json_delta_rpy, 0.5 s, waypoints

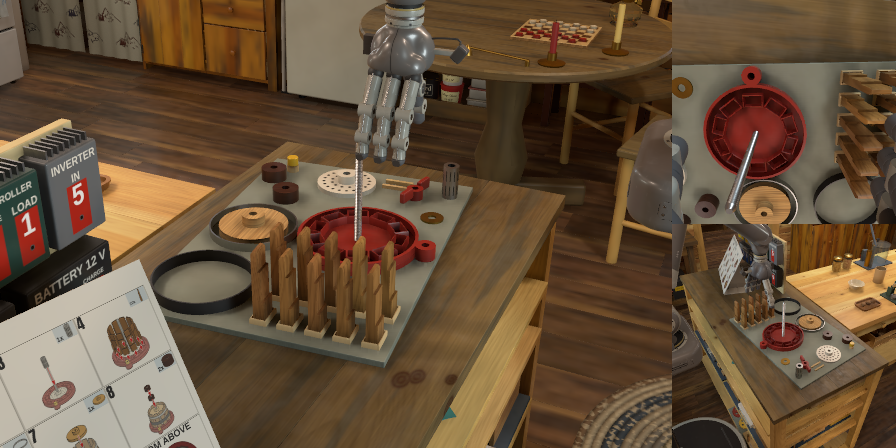R 532 121 278, 0 0 -100, 0 100 0, 152, tips 0 -92 176, 30 90 178, 0 90 178, -30 90 178. Base. Camera 99 1392 806, 35 -81 -46, -92 -40 1

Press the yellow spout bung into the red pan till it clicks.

{"arm": {"position": {"x": 0.2, "y": 1.3, "z": 0.0}, "rotation": {"roll": -0.1, "pitch": -0.1, "yaw": 0.0}}, "base": {"forward": 0.0, "left": 0.0, "turn_left": -0.9}}
